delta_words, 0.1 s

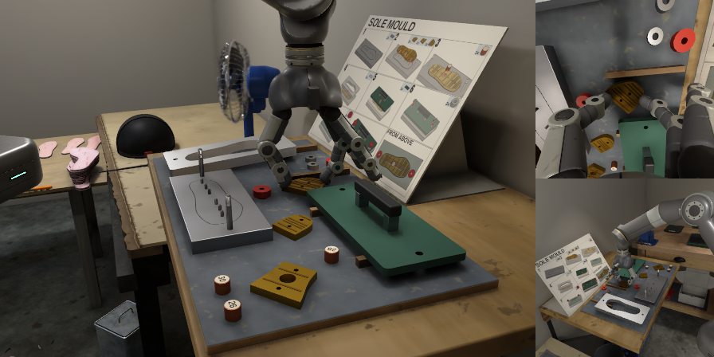R 53 289 759, 0 100 0, 99 0 16, 47, tips 0 -34 176, 30 108 170, 0 36 179, -30 109 169. Base. Camera 332, -1 36 93, 100 3 0

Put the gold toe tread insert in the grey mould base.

R left 1 up 17 near 1 cw 2 close 15t500518494i500500500m500470491r500493504 B500500500
